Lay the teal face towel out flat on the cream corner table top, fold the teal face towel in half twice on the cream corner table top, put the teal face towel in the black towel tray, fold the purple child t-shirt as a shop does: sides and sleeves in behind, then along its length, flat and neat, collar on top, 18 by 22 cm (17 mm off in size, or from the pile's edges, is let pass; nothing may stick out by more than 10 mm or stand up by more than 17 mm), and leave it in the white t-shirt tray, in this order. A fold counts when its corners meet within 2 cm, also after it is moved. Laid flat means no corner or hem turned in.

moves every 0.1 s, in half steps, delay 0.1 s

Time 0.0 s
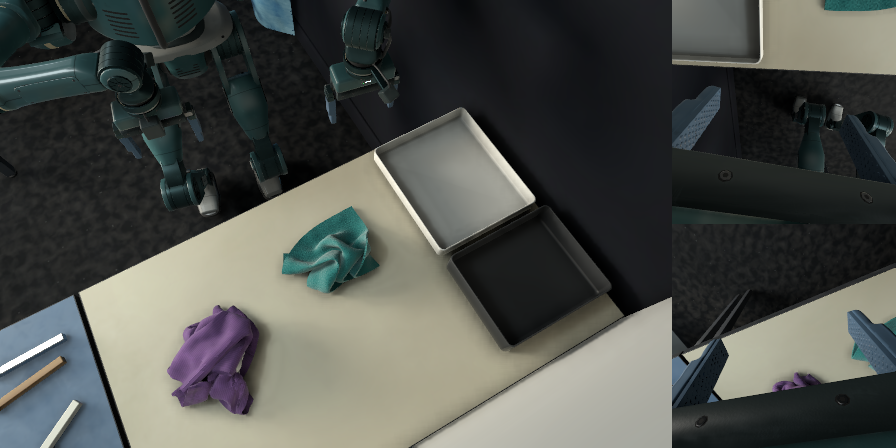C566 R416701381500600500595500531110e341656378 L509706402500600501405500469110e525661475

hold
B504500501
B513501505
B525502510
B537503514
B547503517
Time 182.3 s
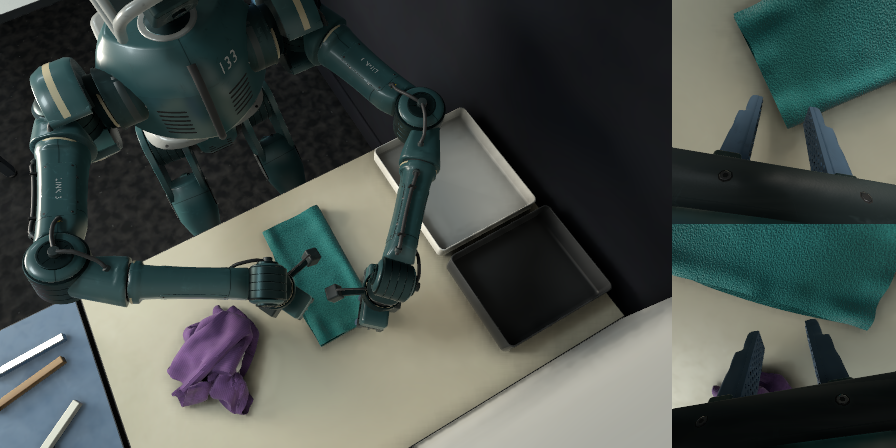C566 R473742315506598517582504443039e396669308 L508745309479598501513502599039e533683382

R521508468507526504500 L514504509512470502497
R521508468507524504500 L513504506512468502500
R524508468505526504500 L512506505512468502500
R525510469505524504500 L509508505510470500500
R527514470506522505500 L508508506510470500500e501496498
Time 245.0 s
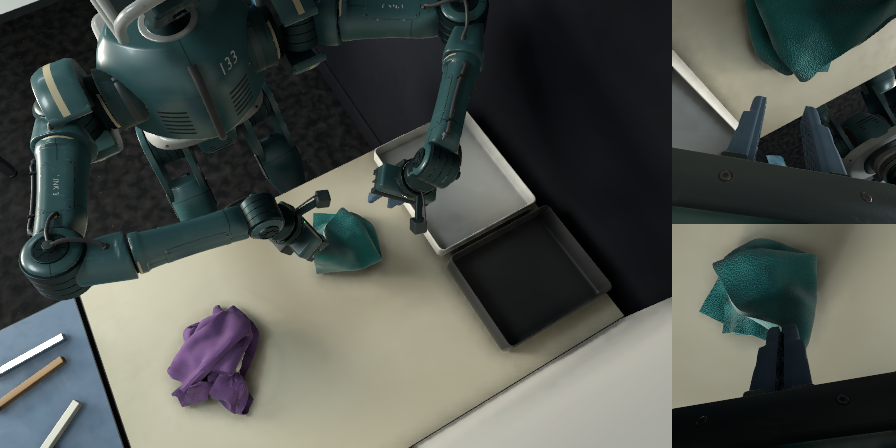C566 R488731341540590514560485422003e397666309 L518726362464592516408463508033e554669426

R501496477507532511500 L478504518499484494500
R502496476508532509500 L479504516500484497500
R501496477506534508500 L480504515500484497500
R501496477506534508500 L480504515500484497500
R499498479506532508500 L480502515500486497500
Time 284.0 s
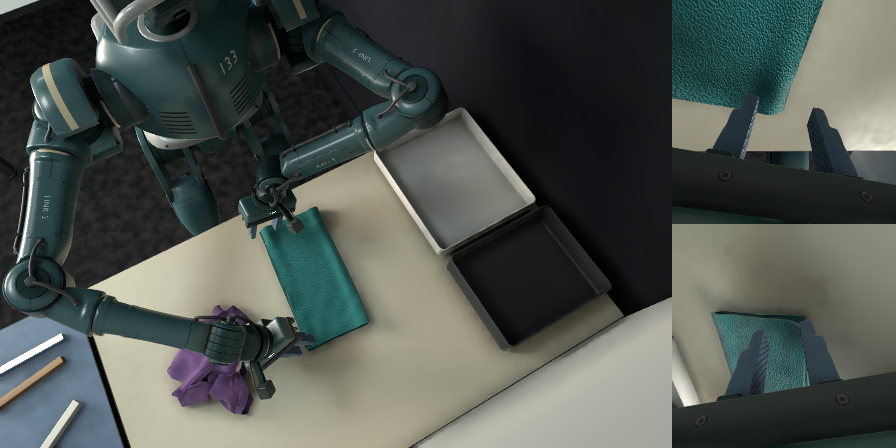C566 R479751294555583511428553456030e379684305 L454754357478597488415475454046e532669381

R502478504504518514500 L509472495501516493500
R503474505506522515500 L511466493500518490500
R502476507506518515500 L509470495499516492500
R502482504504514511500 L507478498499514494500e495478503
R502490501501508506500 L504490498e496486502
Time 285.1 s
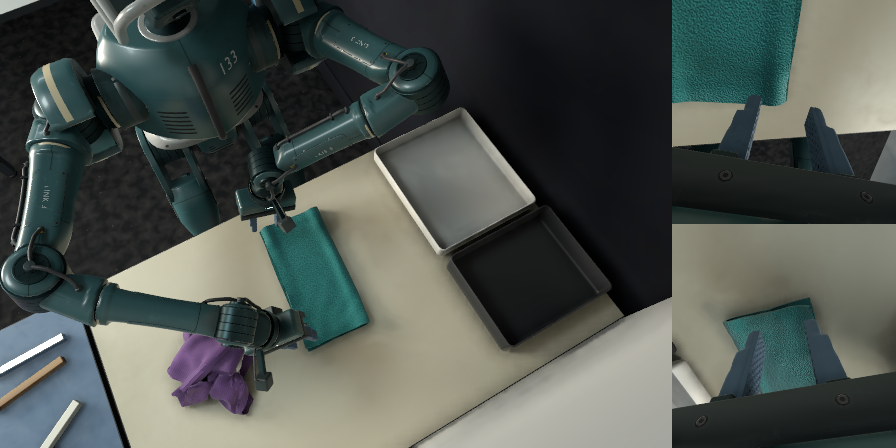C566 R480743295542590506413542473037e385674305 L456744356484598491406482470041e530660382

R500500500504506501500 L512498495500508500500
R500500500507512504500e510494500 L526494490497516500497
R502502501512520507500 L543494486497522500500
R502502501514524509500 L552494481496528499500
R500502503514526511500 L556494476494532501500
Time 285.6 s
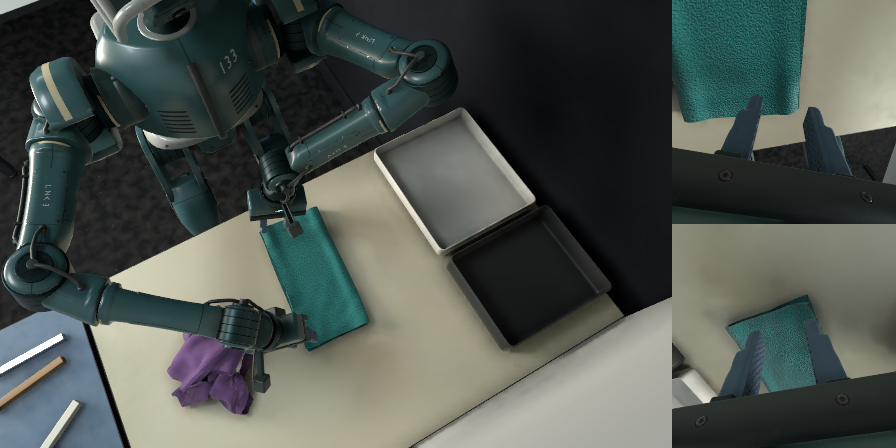C566 R480743295540592507409540487037e386673306 L463743353483598492403482483038e534660386

R500502500514528511500 L556494476494532501500
R502504501514528511500 L554494475496532499500
R502504501512528510500 L551496472496532499500
R502504501512528510500 L548498470496532499500
R502504501512528510500 L544498469496532499500
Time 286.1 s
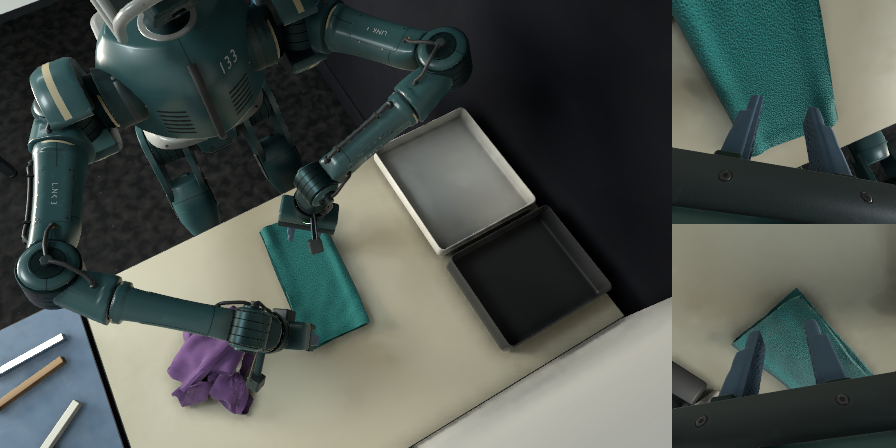C566 R480744295533594509406531513037e391673306 L477742347481598493402482511038e543663396

R500504503512528510500 L538498467496532499500
R502504501512528510500 L536500465496532499500
R503504503511528512500 L532500461494532501500
R503506503511528512500 L529500459494532501500e493506489
R503506503511528512500e525494508 L523502457496532499500
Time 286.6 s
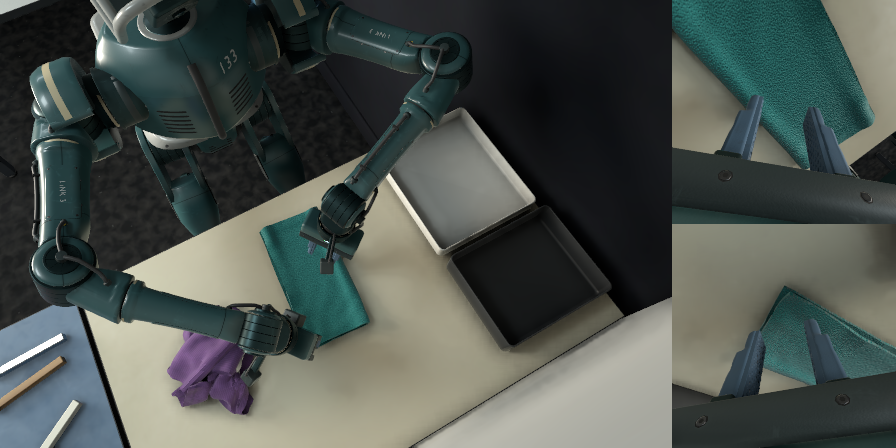C566 R481745296525596513412517544037e396672307 L489742336479598495412483543038e544667397

R502508501510530513500 L523504457496530499500
R505506504508530512500 L523508457496530499500
R506510505508528512500 L524514455496532499500
R506512505510528510500 L521518455496532499500
R508514506508528512500 L523520454496530499500
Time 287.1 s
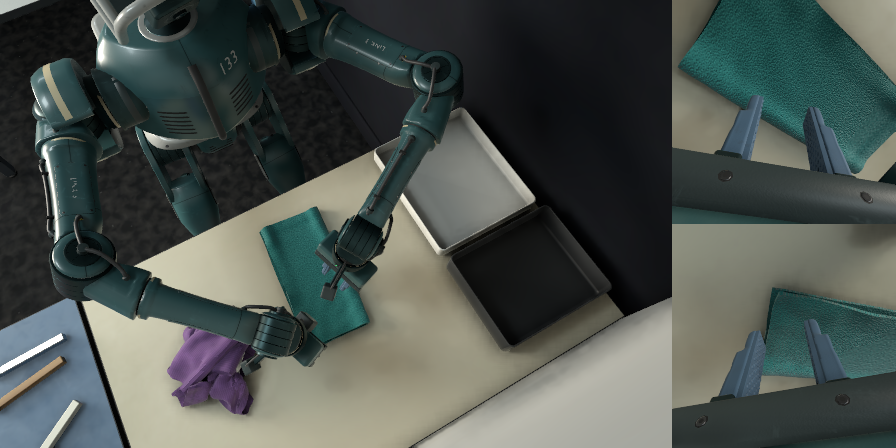C566 R482748297518597516427503568037e402672310 L495744324478598498428485568038e541671391

R507512504508528512500 L523522454497530500500
R509512505508530512500 L523522454497530500497
R509514505507530514500 L521524453497530500500
R509516508505528512500 L521526453497530500500e461522460
R508512506505522509500 L516522462498524499500
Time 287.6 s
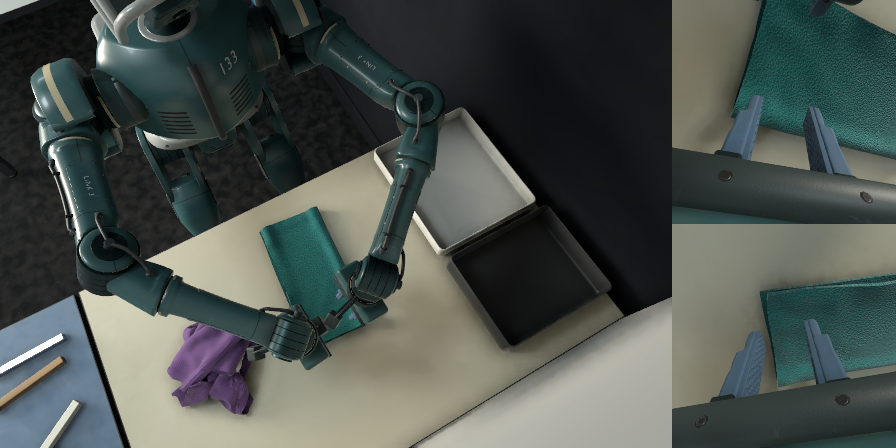C566 R484751299511597519449489585037e410675312 L501751311477597503451486586038e533679382

R506508502505516507500 L512516473498516499500
R503504503502508504500 L506508487498510499500
hold
hold
L500500500
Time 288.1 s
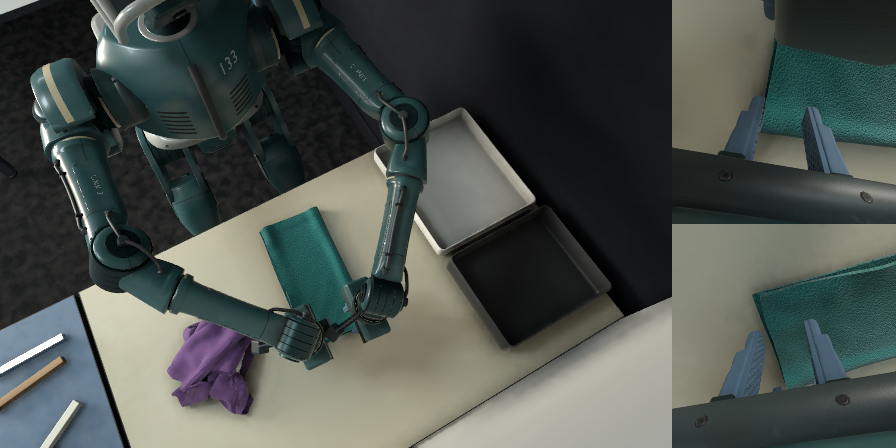C566 R485753299509597521458485590037e413676314 L503754307478597505461487591035e527682376

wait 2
R501506498 L500506500
R501514498 L500514500
R501524498 L498522499499498502500
R503526497 L498526499
R503524497 L501524498
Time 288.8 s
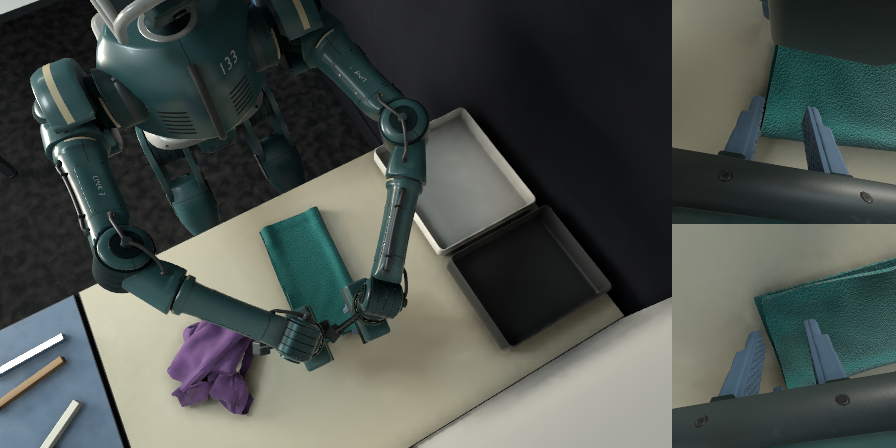C566 R485756299509597521458485590037e414678314 L503756307478597504460487591035e527684376

R501518498 L500518500
hold
hold
hold
R501500498
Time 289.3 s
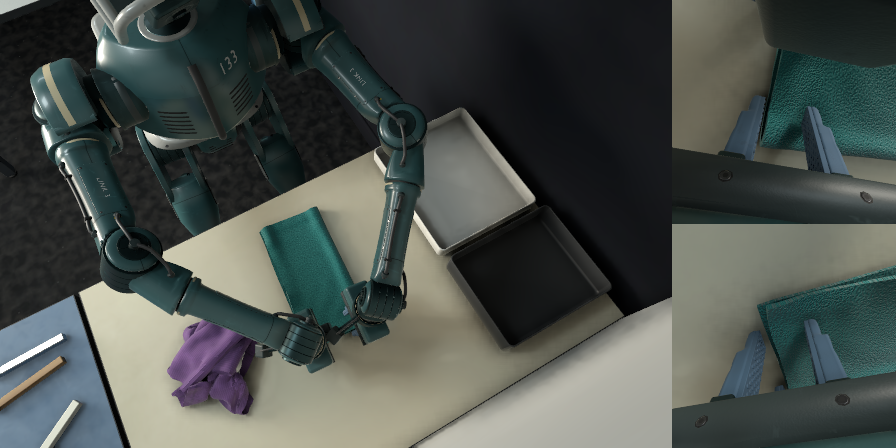C566 R486760299509597521458485590037e415681315 L503760307478597504460487591035e526686376

hold
R500502500 L500502500
R500504503 L500506500
R500506503 L500506500
R500506500 L500506500
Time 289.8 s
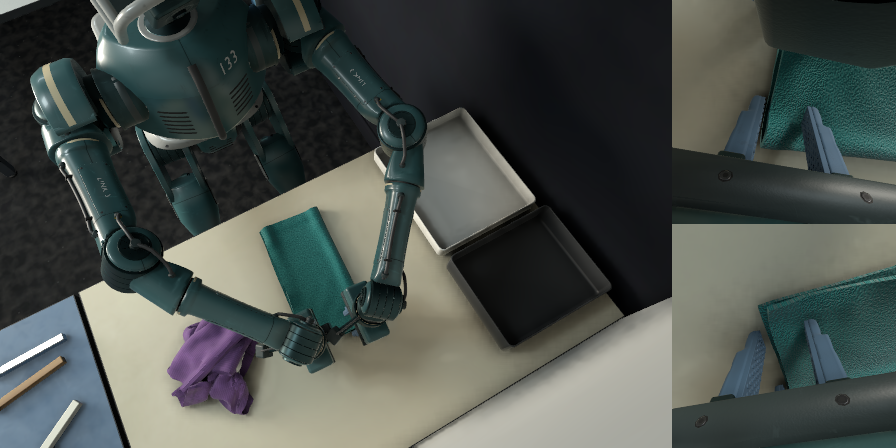C566 R486760299509597521458485590037e416681315 L503761307478597504460487591035e526686376

R500506500 L497506500
L497506500
L497506500
R502504501500500500494 L500506500500500500494
hold
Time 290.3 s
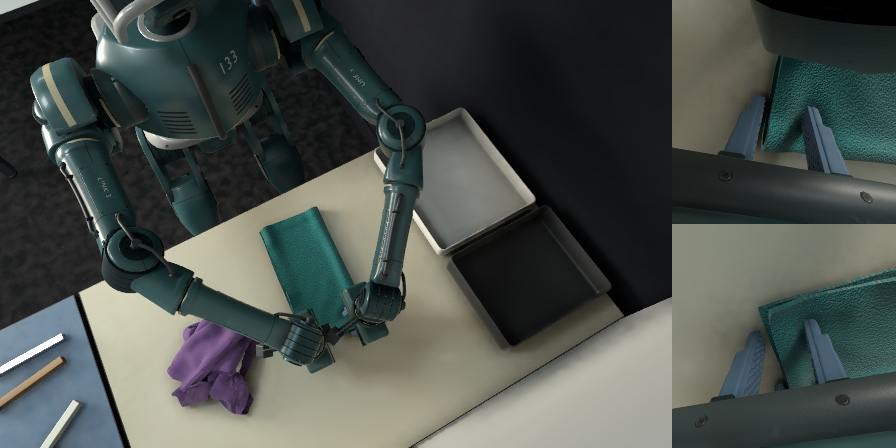C566 R486761299509597520458485590037e416682315 L503762307478597504460487591035e526687376

hold
R500504500 L500506500
hold
R500506500
hold
hold
L500508500
hold
R500504500 L500506500
hold
R500506500
hold
hold
hold
hold
R500504500
L500508500
R500506500
L500506500
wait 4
R500504500
L500508500
R500506500
L500506500
hold
hold
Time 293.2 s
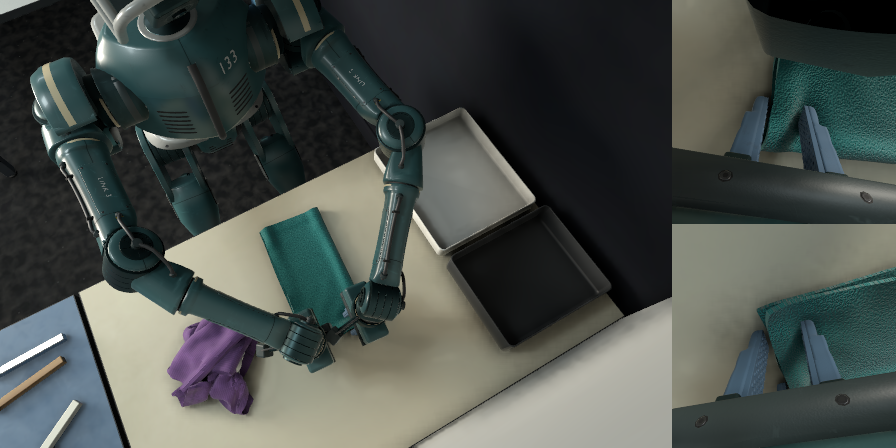C566 R486761299509597520458485590031e416682315 L503762307478597504460487591030e526687376

hold
hold
L500508500
hold
R500504500
L500506500
R500506500
hold
hold
hold
L500508500
hold
hold
hold
L500506500
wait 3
L500508500
R500504500500500500492 L500508500498500499495
hold
R500506500 L501506498
hold
R501506498500500500495 L501506498500498500494
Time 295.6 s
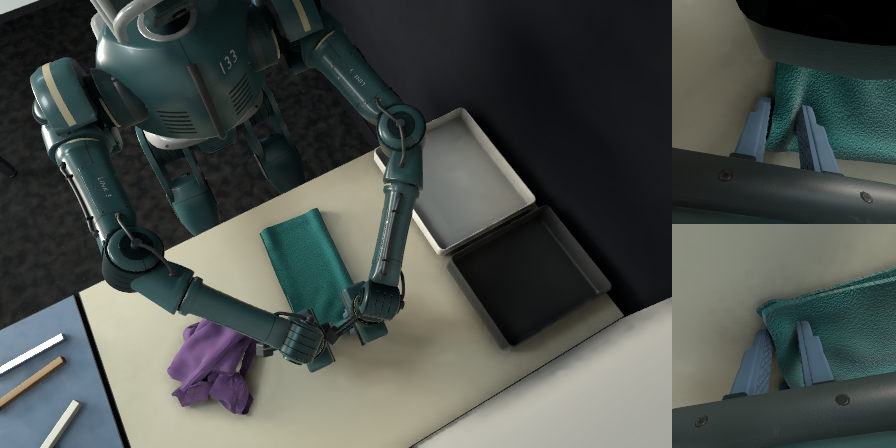C566 R486761299509597520458485590024e416682315 L502762307478598504460488591025e526687376

hold
R498506499500500500493 L500508500500500500494
hold
R500506497500500500494 L503508500500500500494
hold
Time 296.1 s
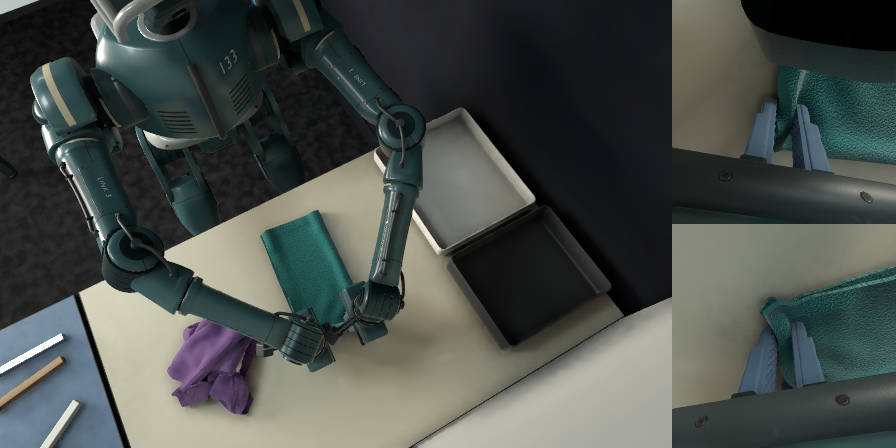C566 R486761299509597521458485590015e416682315 L502762307478597504460487591015e526687376

hold
hold
R500508497497500500500
R500508497497500500490 L503508500500500500490
R500506497
R500506497500500500496 L503508500500500497495
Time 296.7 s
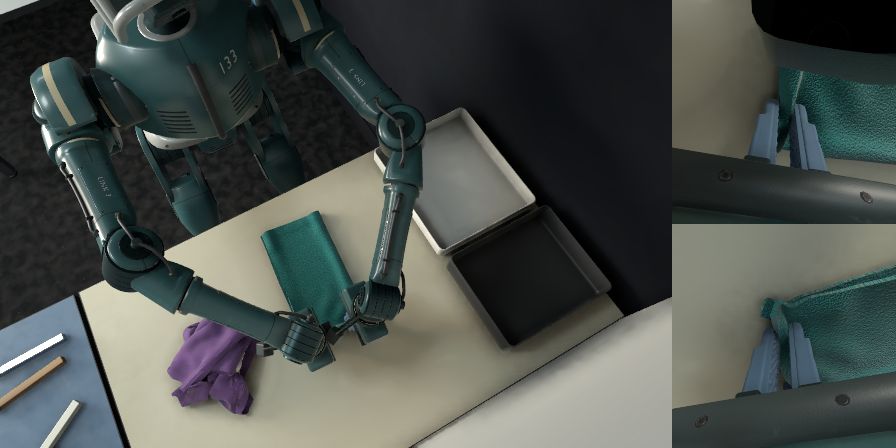C566 R486761299509597520458485589011e416682315 L502762307477597504460487591012e526687376

R500506497500500500495 L503508500500500497494
R500506497500500500494 L503508500500500500494
hold
R500508497
hold
hold
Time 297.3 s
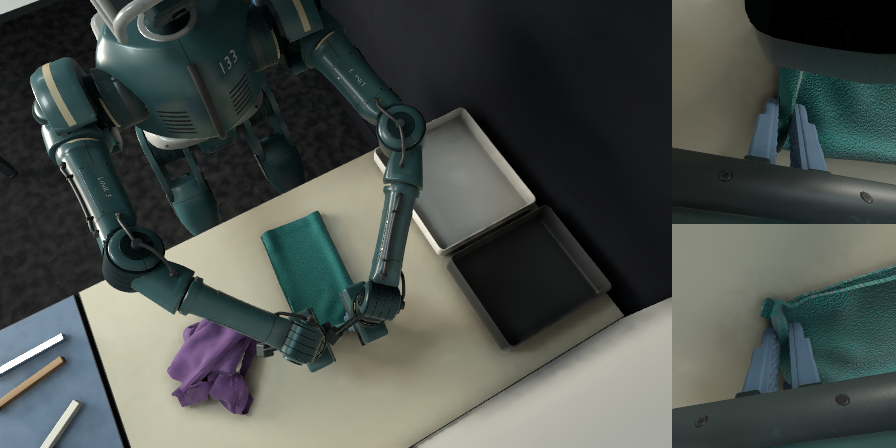C566 R486761299509597521458485589011e416682315 L502762307478597504460487591012e526687376

R500506497
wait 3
Re494512498
Re488526495
Re485536496
Re487538497
R498508499e488536498
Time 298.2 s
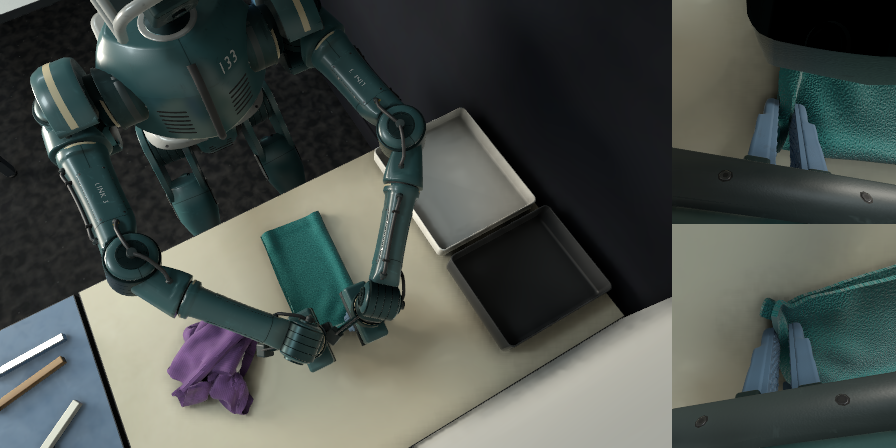C566 R486761299509597521457485589011e414687315 L502762307478597504460487591012e526687376

Re489536501
Re495538503
Re495538506
Re496538507
Re498536509 L502506501
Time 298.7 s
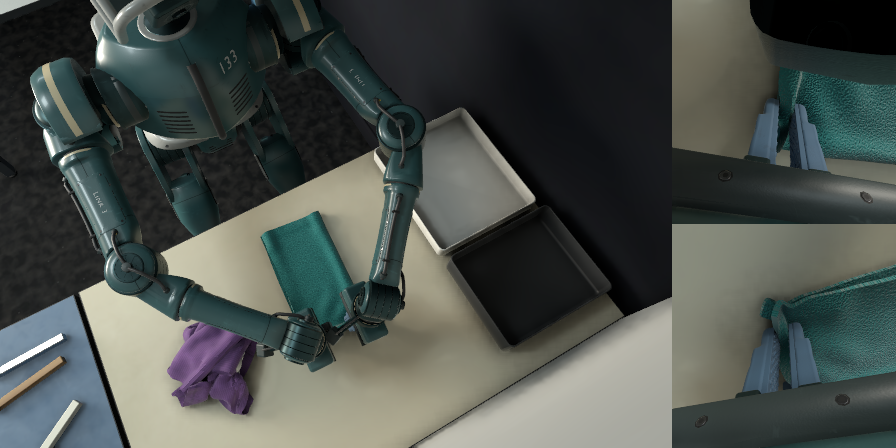C566 R486761299509597521457485589011e412696315 L502762307478597504460487591012e526687376

R496498502499502502500 L502496504
R493486505 L499486507498500499500
R492470509497502500500 L497468513497500497500
R492456516496502499500 L493454518497500497500
R489452522496500499500 L491450524497500497500
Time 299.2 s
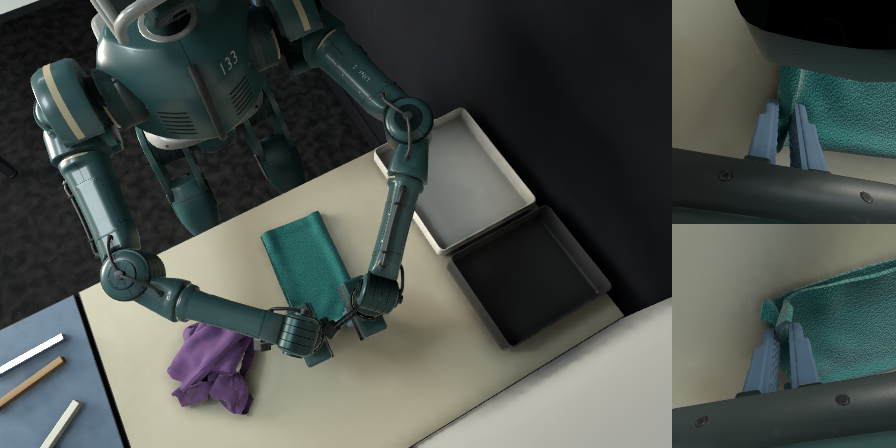C566 R485756301510598519458487590011e409699315 L502757308479598502460490591012e529685378

R488454524496500499500 L490454528497500497500
R488458527495500496500e473496488 L489456529497500497500e522464526
R486458530495502496500 L486458533495500496500e522460526
R483462533494502498500 L485462534494500498500
R483464536494500498500 L485464537494500498500
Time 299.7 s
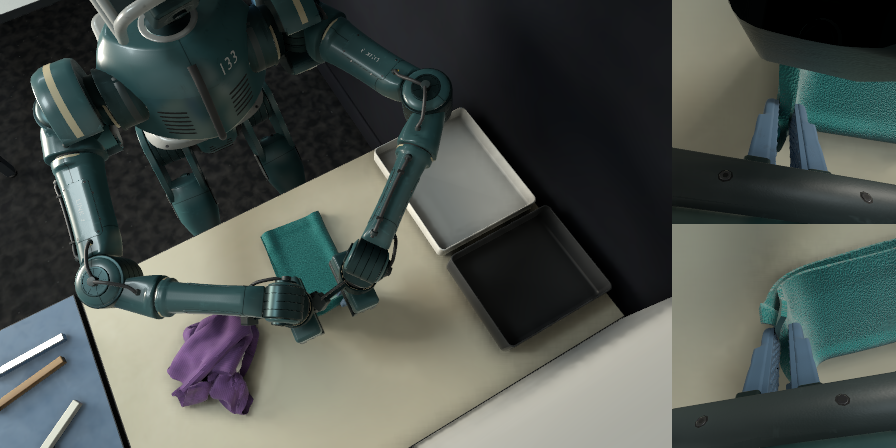C566 R482744309513598514459493591010e401696311 L498744316482598497459495591012e536675385

R484468538494500498500 L482468540494498498500
R481472542494500498500 L481474542495498496500
R481476544493500496500 L481478544494500495500
R481480544493502496500 L480480546493500496500
R480488546493500496500 L479486547493500496500
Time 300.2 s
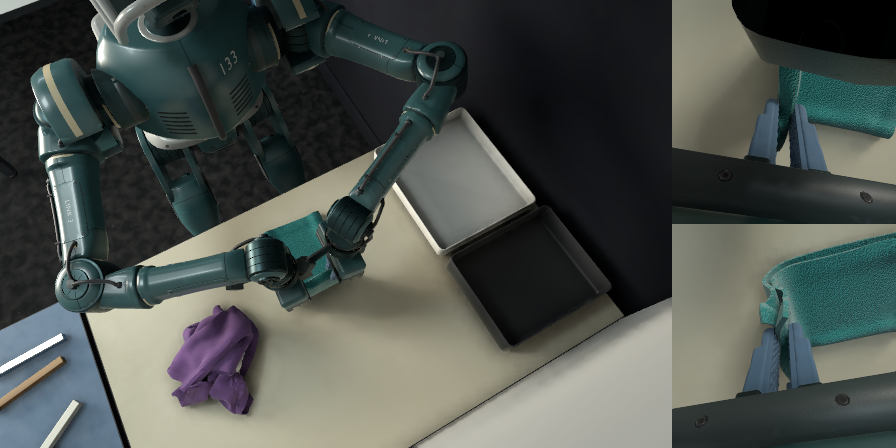C566 R477736320516599506459501591010e395694308 L493736328485598491458502591012e542668394

R479494550493500496500e499568517 L479492547491500495500e512480526
R480502549491500495500e516634547 L480502546491500495500
R480510546491502495500e518632559 L479510547491498495500
R480516543490502497500e514602558 L480516546491498495500
R480520543488502495500e508580553 L481520544489500494500
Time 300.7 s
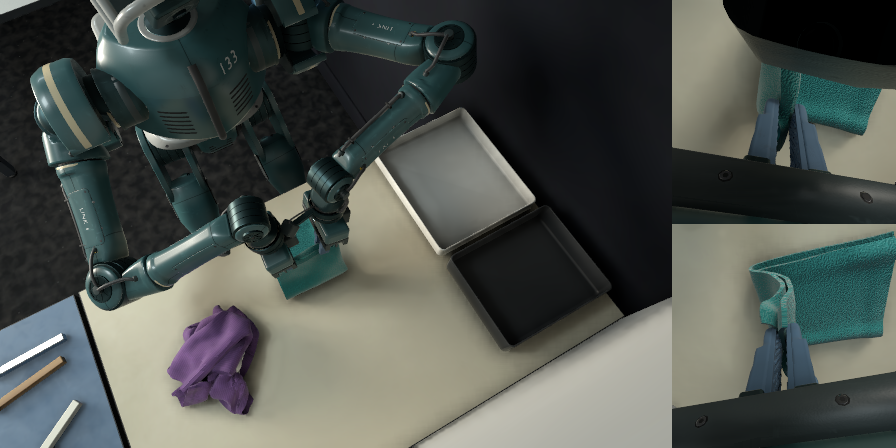C566 R471735333521598498460510591007e395714316 L487736341490598481458513590012e546665401

R480526543488502495500e500566547 L483524543489500494500
R482530540489500494500e491554542 L481526542489498494500
R483534536489500494500e485546537 L484532538491498495500
R483536536490500497500e482542534 L486536535491500495500
R485538534490502497500e482540537 L486540533491500495500
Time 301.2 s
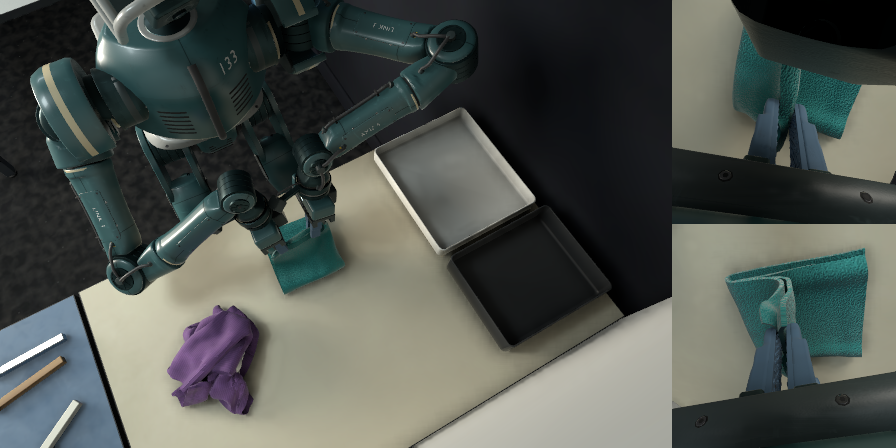C566 R466743344526596488462522590007e394732328 L483743352495596471458524587012e547666403

R486540533490502497500e479536535 L487542531492500494500
R487544528491502495500e472532531 L489544529492498494500
R488544524491500495500e469528529 L490542525491498495500
R490538518493500496500e474522522 L492536519493500496500
R491528514494500498500e480514515 L494528513494500498500
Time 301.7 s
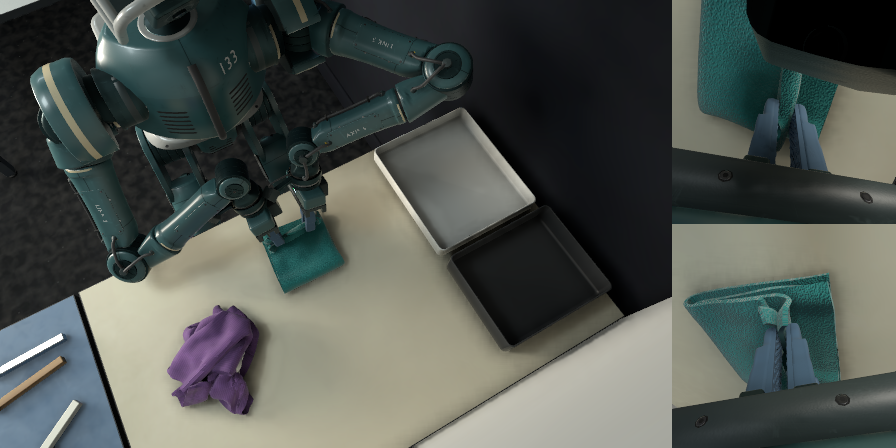C566 R463755352530593479464531588007e388742338 L479755360500593463458533585012e547675400

R496514507 L498516506497500497500
R499506502
hold
hold
R496500502499496502500 L497500503
R492500504499494502513 L493498505502500501510
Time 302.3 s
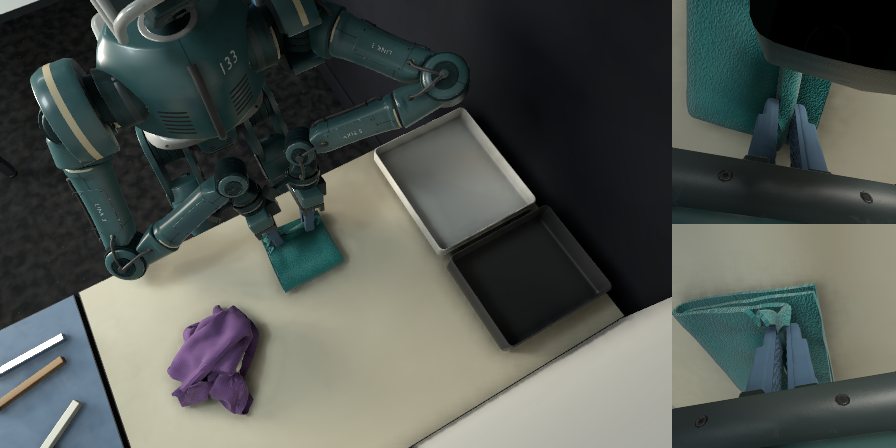C566 R462757353531592477464533587007e385743340 L479758361501592461459536584012e546679399

R492498504500492503500 L494496508506500502508
R495496506502490504525 L495496506507500504518
R496494507501490506500 L495496506509502505500
R495494512501488506524 L495496509511502506532
R495494512499486504500 L495494512511500506500
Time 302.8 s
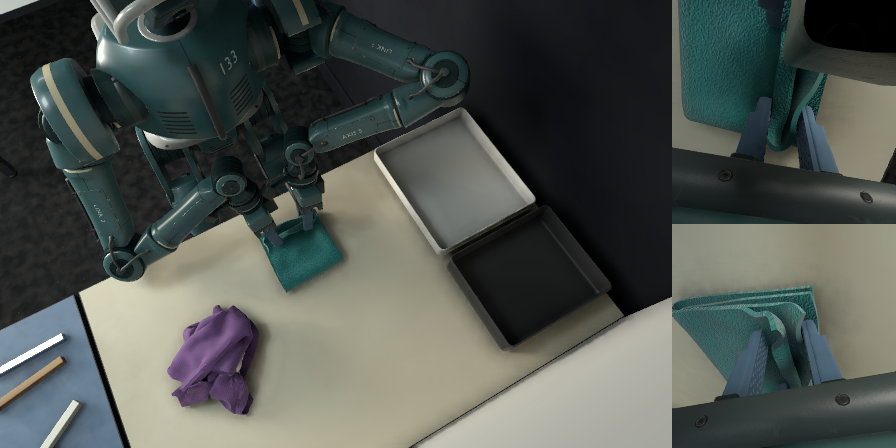C566 R460756355530593480456532584036e385743339 L477757363498594466459530586028e546678399

R494494511499484504500 L493492512512500507500
R494492511499480507500 L493490512513502506500
R494486511499478507500 L495486509512502505500
R496476507498476506500 L496476507512502507500
R499470504496476505500e521468465 L499472504511500506500
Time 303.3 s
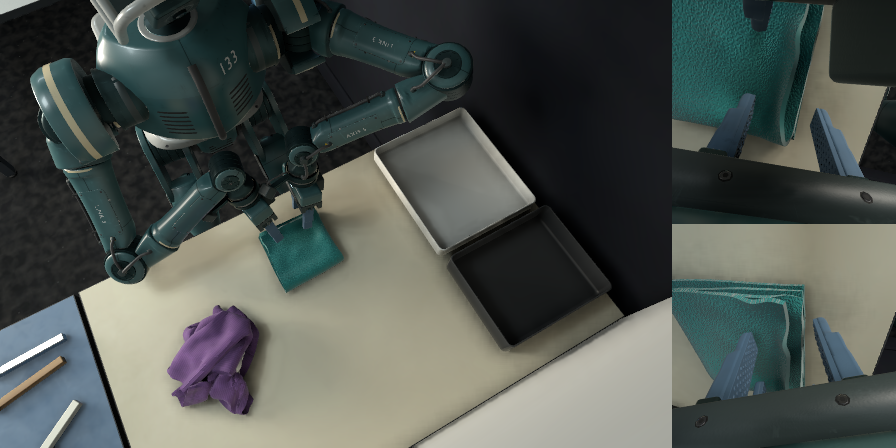C566 R459754358528595484440530575052e387741337 L475754366492597477458518589052e547675400

R497476497498480506500e513462459 L502478501507500504500
R492488491501484506500e500470466 L503488500504500501505
R491492485501482506500e488468464 L504492498503500503500
R490488481501476506500e484458456 L505490497503502503504
R488486480501472506500e480450455 L508488496503500503500
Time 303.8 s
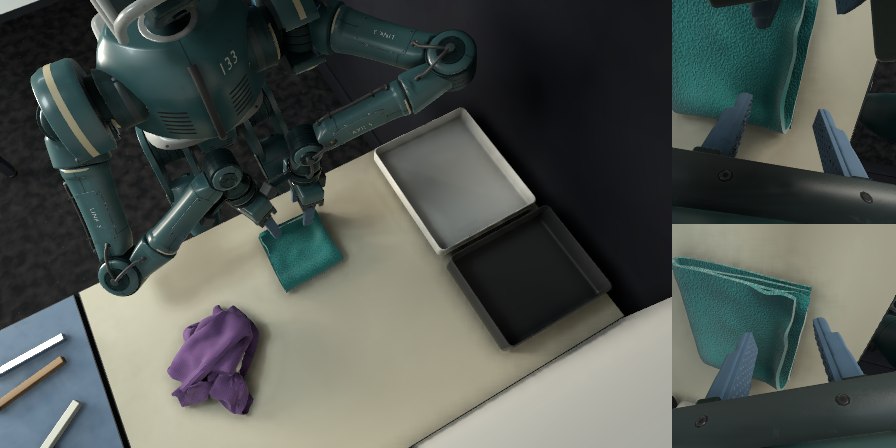C566 R457749357526596487427528562052e388732327 L476749366489598484458510590057e548671403

R487486481501472506500e480450458 L508486496504500501503
R488486480502474507500e481448461 L507486498504500501500
R487486479502474507500e477450465 L507488498504500501503
R488486480502472504500e476460475 L508488496503500503500
R488486480502472504500e477464478 L508488496503500503503
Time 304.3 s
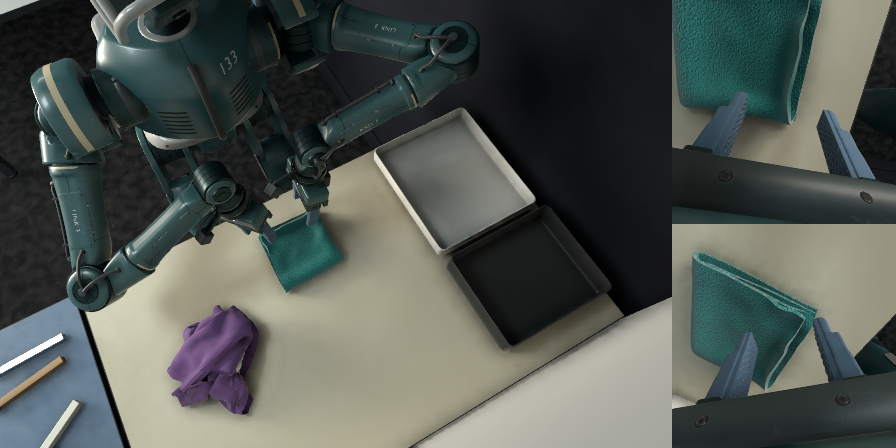C566 R454745351522597495411522539052e383718316 L478745365487598488458506591065e549668405

R488486480502472504500e478468482 L507488498506500502500
R487488481502474504500 L507488498
R489490485502478504500 L505490497503502503500
R493492489500484503500 L504494498
R498496493
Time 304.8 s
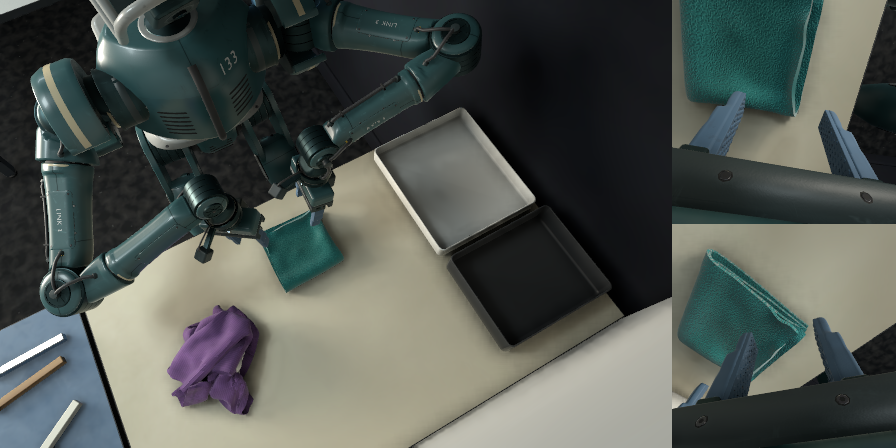C566 R450741346519598501403518516052e377711312 L480742365484598491459501591068e549667408

R500498497500498500500
R500500500 L500498500
Le497490497
L500500500
hold
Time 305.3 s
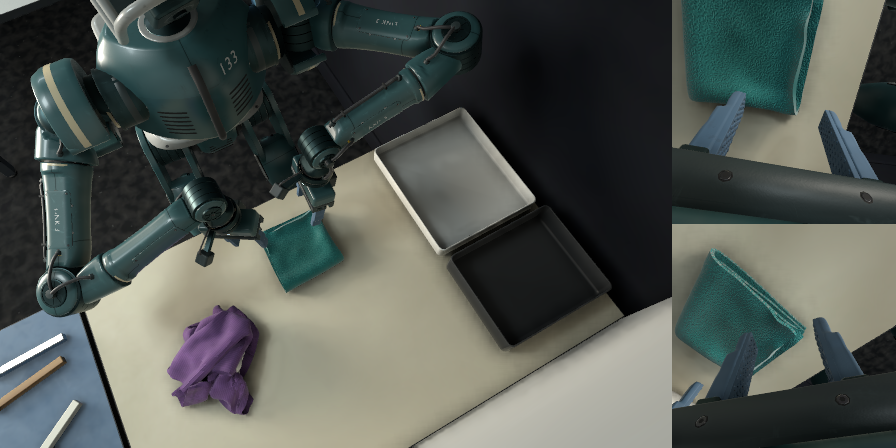C566 R450741346518598502402518512052e376710312 L480742364484598492459501591068e549666408

R498500499 L500502497500498500507
R493496496500494500500 L496502492
R484492494497486500497 L493504484500500500513
R475486492497478500500 L490506474500498500500
R469482490496474502500 L490508465499498502509
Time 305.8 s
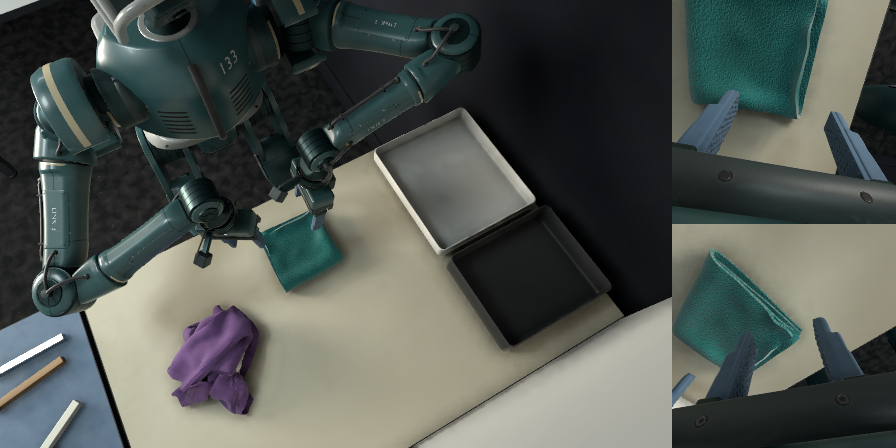C566 R448740345518598502402518507050e374709311 L479742363484598492458501591084e549666406

R466480488496470502500 L488510464500498503500
R466482488496470502497 L490512468500498503506
R466484488496470502500 L490512471499498502500
R468484489497470503500 L490512474
R469484487497470503500 L489514478499498502500
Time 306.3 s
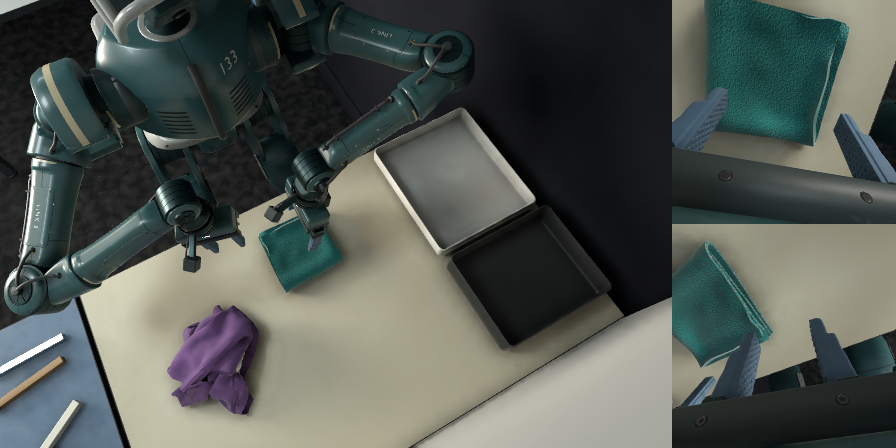C566 R439735342516599503404517479046e365704310 L476745354483598491456500590098e545668399

R466484488496470502500 L490514481
R466484488496470502500 L490516487499500502500
R466486488496472502496 L492516491
R466486488497472503500 L493518489499500502500
R466486488497470503495 L493520489
